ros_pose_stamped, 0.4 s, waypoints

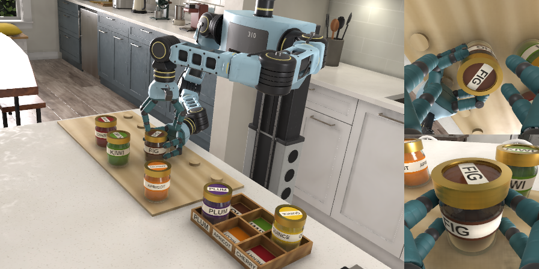R 477 52 53, 93 33 -15, 34 -94 0, 58, tips 19 -37 130, 19 37 131, -19 38 131, -19 -37 131. L 482 81 137, 0 1 -100, 92 -39 -1, 70, tips 18 43 131, 19 -43 131, -19 -43 131, -19 43 131. Base. Camera 1081 1021 576, -58 -72 -38, -80 59 9
right_pose: {position: {x: 0.4773, y: 0.0518, z: 0.0526}, orientation: {x: -0.748, y: -0.130, z: -0.641, w: 0.111}}
right_gripper: {position: 0.0584}
right_thumb: {thumb_x: 0.0188, thumb_y: -0.0371, thumb_z: 0.1304}
right_index: {index_x: 0.0186, index_y: 0.0375, index_z: 0.1311}
right_middle: {middle_x: -0.0186, middle_y: 0.0376, middle_z: 0.1309}
right_ring: {ring_x: -0.0186, ring_y: -0.0368, ring_z: 0.1310}
left_pose: {position: {x: 0.4817, y: 0.0807, z: 0.1370}, orientation: {x: -0.833, y: -0.554, z: 0.000, w: 0.003}}
left_gripper: {position: 0.0701}
left_thumb: {thumb_x: 0.0183, thumb_y: 0.0433, thumb_z: 0.1307}
left_index: {index_x: 0.0186, index_y: -0.0430, index_z: 0.1311}
left_middle: {middle_x: -0.0186, middle_y: -0.0432, middle_z: 0.1311}
left_ring: {ring_x: -0.0186, ring_y: 0.0433, ring_z: 0.1311}
base: {forward: 0.0000, left: 0.0000, turn_left: 0.000}

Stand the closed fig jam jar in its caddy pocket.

right_pose: {position: {x: 0.4764, y: 0.0510, z: 0.0533}, orientation: {x: -0.748, y: -0.130, z: -0.641, w: 0.114}}
right_gripper: {position: 0.0437}
right_thumb: {thumb_x: 0.0188, thumb_y: -0.0136, thumb_z: 0.1258}
right_index: {index_x: 0.0186, index_y: 0.0025, index_z: 0.1221}
right_middle: {middle_x: -0.0186, middle_y: 0.0028, middle_z: 0.1219}
right_ring: {ring_x: -0.0186, ring_y: -0.0044, ring_z: 0.1230}
left_pose: {position: {x: 0.4826, y: 0.0534, z: 0.1036}, orientation: {x: -0.815, y: -0.579, z: -0.003, w: 0.001}}
left_gripper: {position: 0.0707}
left_thumb: {thumb_x: 0.0183, thumb_y: 0.0431, thumb_z: 0.1308}
left_index: {index_x: 0.0186, index_y: -0.0436, index_z: 0.1310}
left_middle: {middle_x: -0.0186, middle_y: -0.0435, middle_z: 0.1311}
left_ring: {ring_x: -0.0186, ring_y: 0.0438, ring_z: 0.1311}
